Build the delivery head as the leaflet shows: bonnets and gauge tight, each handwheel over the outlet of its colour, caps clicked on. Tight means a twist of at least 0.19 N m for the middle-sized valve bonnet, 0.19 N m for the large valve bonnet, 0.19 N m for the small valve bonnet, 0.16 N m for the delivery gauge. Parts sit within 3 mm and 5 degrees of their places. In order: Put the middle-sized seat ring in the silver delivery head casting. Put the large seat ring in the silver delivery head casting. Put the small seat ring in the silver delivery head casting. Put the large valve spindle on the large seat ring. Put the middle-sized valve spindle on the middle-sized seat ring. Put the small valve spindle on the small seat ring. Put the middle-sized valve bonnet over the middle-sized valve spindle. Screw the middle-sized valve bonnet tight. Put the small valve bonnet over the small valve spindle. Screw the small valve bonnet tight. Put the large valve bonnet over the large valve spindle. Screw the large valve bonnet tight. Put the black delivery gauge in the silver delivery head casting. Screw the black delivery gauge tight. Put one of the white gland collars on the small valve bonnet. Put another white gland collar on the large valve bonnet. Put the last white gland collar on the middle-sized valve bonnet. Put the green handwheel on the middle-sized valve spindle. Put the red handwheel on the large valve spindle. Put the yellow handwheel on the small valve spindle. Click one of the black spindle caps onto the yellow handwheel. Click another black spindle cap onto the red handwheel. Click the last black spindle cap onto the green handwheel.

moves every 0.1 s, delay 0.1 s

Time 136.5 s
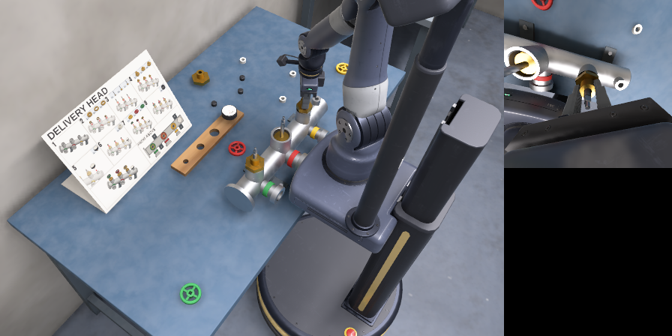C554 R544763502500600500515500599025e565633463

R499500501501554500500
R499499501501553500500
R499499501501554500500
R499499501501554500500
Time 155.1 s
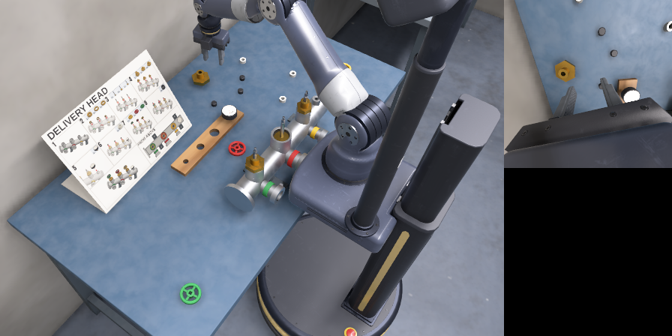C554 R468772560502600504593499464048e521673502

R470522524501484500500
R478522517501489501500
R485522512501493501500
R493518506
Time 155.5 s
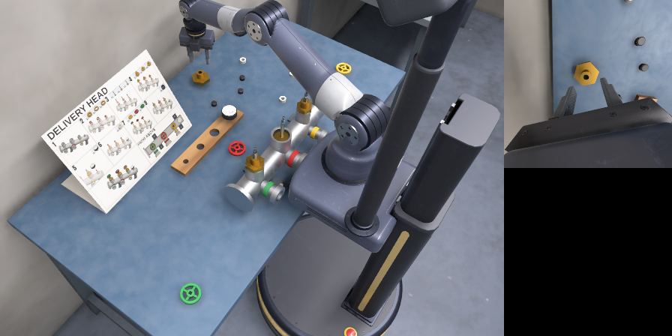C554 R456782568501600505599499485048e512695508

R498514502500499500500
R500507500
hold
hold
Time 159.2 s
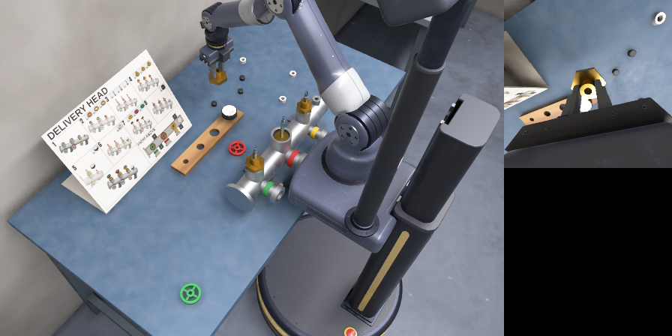C554 R475772543496600504561499579027e524664495

R527475464499452499500
R526477465500452499500
R526477465500452500500
R526477465499453500500
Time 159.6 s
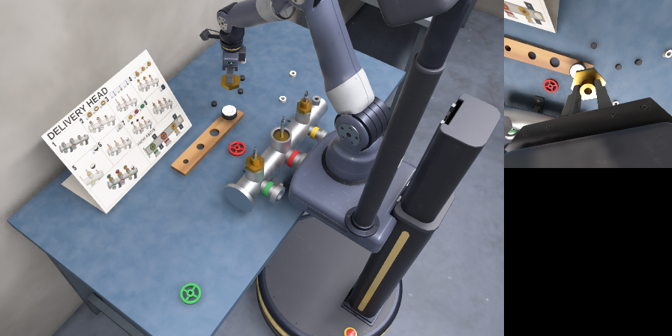C554 R486762527495600500493499600027e534649484

R526476465499453499500
R525476465500453499500
R526476465500453500500
R527476464499453500500
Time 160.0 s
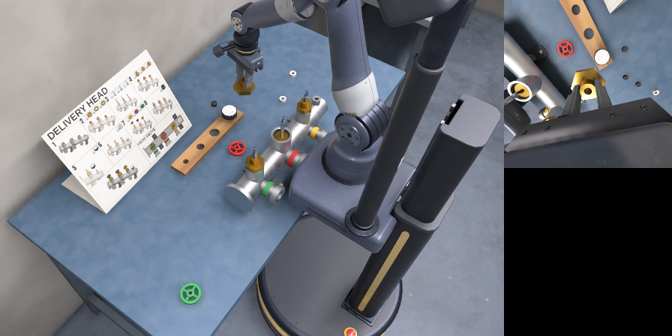C554 R497753512496600497429499571027e545640472

R528475462499452499500
R529475462500453499500
R530475461500455500500
R530476461499458500500
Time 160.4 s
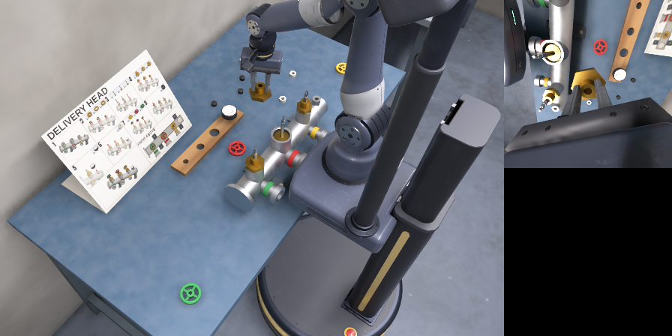C554 R510743495500600496400500507027e560633458

R528480463499464500500
R526485466499470499500
R521494472500478499500
R515502479500485500500
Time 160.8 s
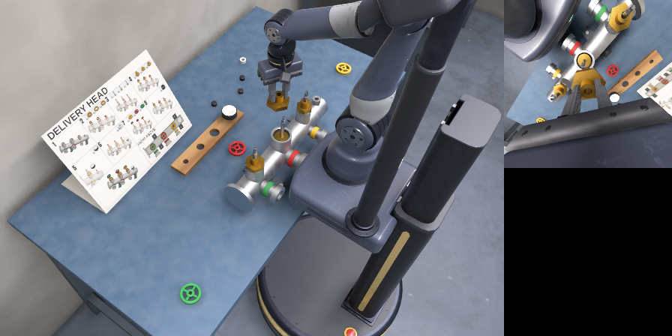C554 R522736479502600496409500458027e578631443

R508508489499493500500
R503509497
R500506501500500500500
hold
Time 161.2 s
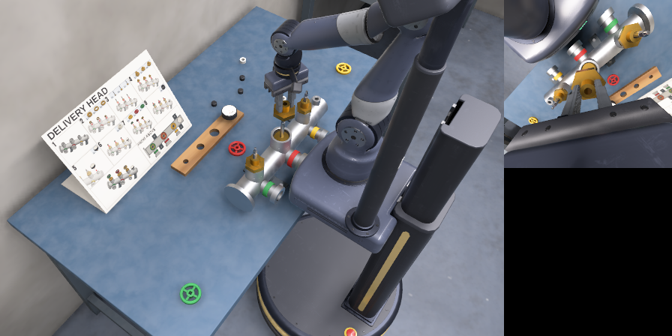C554 R525740475503600496414500449027e581632441

hold
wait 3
R500499501
hold
hold
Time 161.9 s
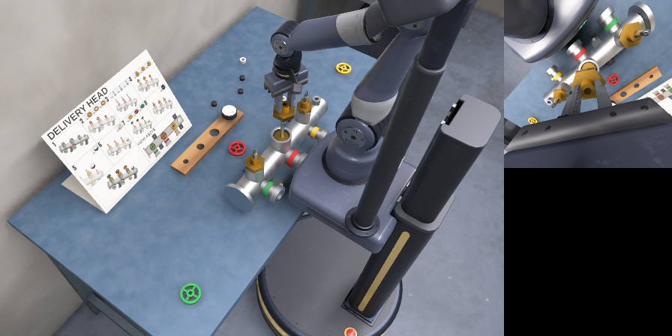C554 R525741475503600496414500449027e581632442

R500498501
hold
hold
R501500499
R501501499
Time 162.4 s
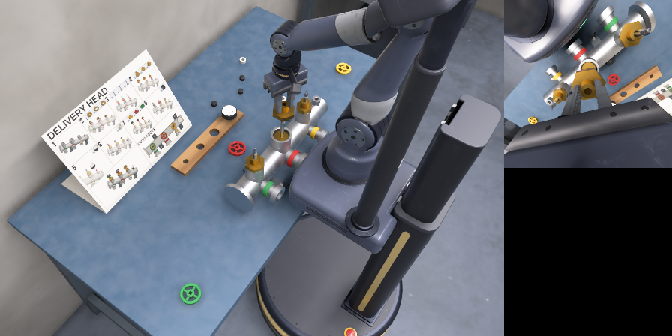C554 R525741475503600496414500449027e581632442

R501502499
R500503500
R500504500
R501504500
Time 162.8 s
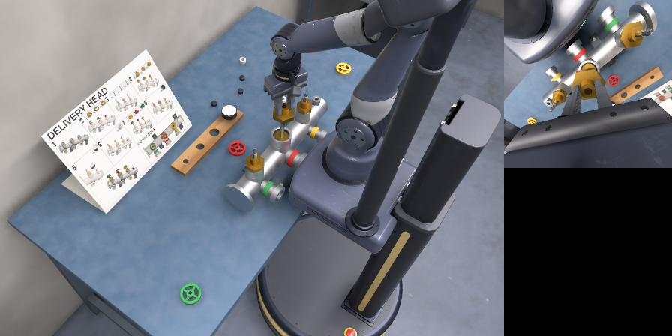C554 R525743475503600496414500449027e580631442

R501503500
R501503500
R500504500
R500504501
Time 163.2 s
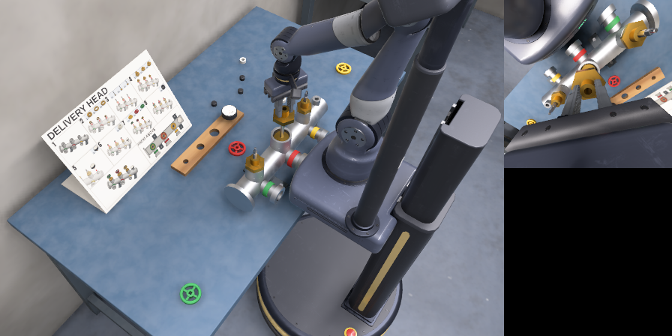C554 R525745475503600496414500449027e578631444

R500503501
R501503500
R501504500
R500503500
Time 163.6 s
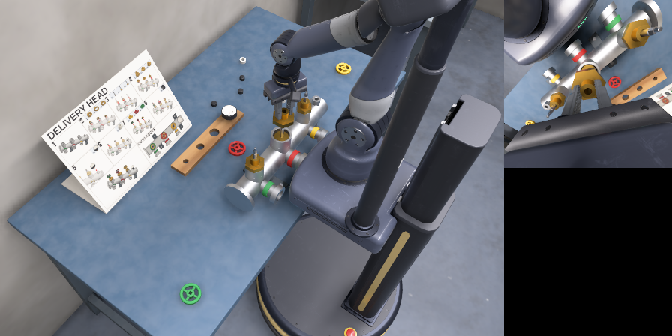C554 R525747475503600496414500449027e576631445

R500501500
hold
hold
hold
R501507501
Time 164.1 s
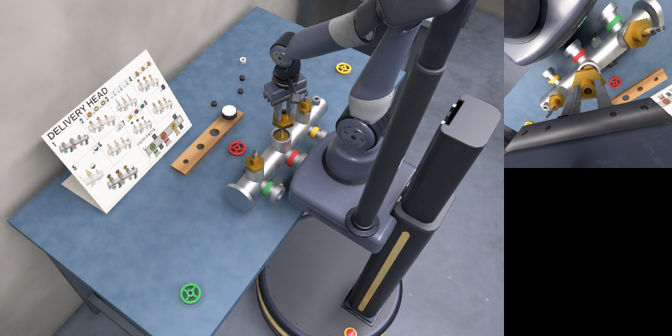C554 R525749475503600496414500449027e575631445

R501516500
R500521500
R500521500
R500519500
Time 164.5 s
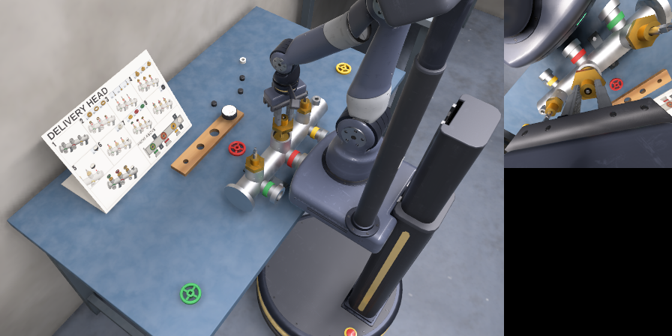C554 R525755475503600496414500449027e569631449

R500515500
R500508500
R500502500
hold
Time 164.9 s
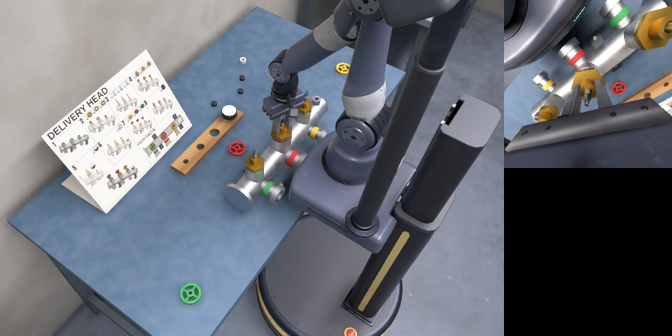C554 R525762475503600496414500449028e562632454

hold
R500498500
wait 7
R500500500500500500515
R500500500500500500513
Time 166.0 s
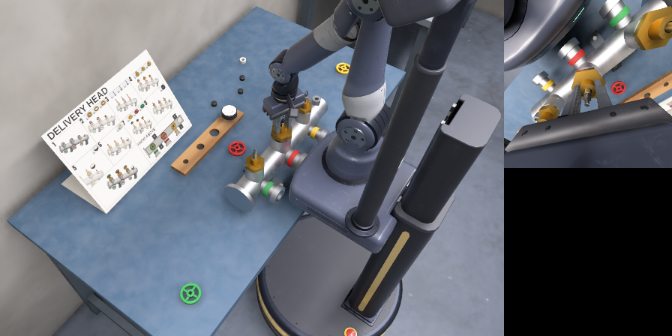C554 R525762475502600496414500449029e561632454

hold
hold
R501500500500499500500
R501501500502496501500
R500501501504493502500
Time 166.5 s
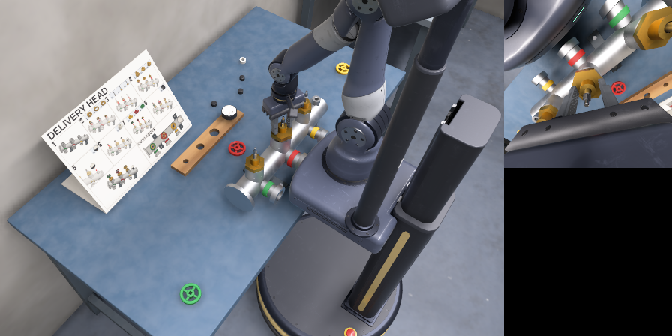C554 R524762475502600496414500449040e561632454

R500500501503495502500
R500500500
hold
R500500500500500500460
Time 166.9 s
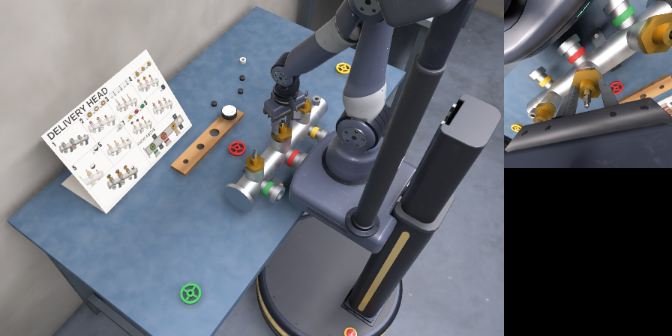C554 R524763475500600500418500443040e562632453

hold
hold
hold
hold
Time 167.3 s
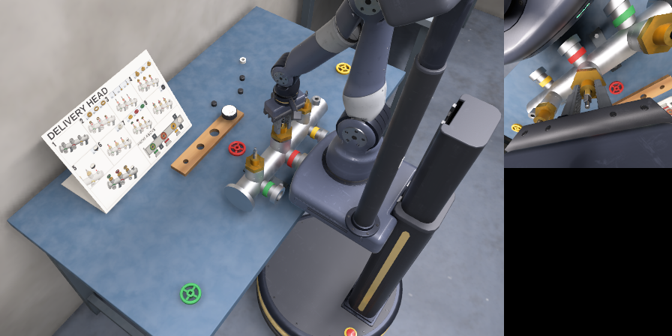C554 R525763475500600500418500443027e562632453

hold
R500500500500508500500
R500500500500518500500
R500500500500533500500
R500500500500545500500
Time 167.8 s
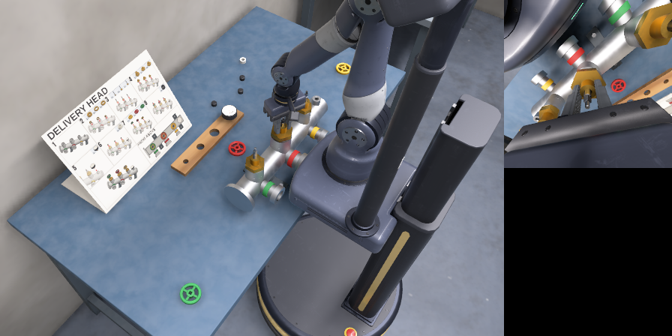C554 R525763475500600500411500454027e562632453

R500500501500551500500
R500500501500552500500
R500500501501552500500
R500500500501552500500
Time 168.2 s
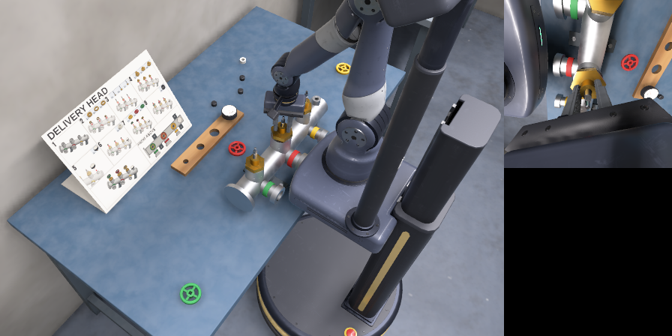C554 R524763475500600499403500525027e562632453

R500500500500552500500
R500500500500553500500
R500500500500552500500
R501500500500552500500
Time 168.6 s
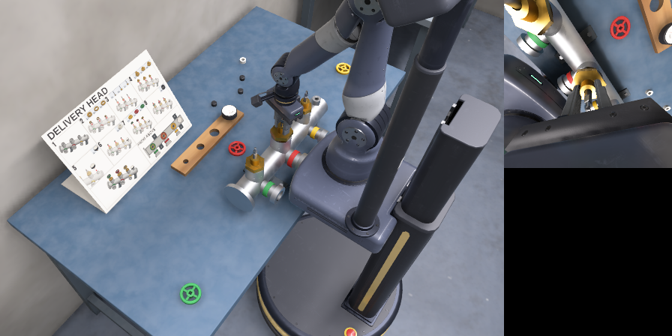C554 R524763475500600500449500586027e562632453

R501500500500552500500
R501500500500552500500
R501500500500552500500
R501500500500552499500
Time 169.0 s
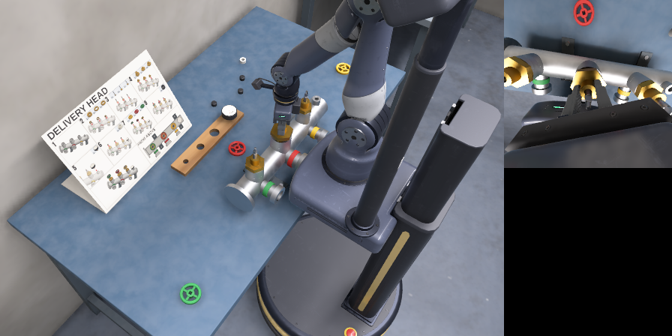C554 R524763475500600500526500597027e562632453

R501500499500552499500
R501500499501552500500
R500499499501553500500
R500499499500552500500
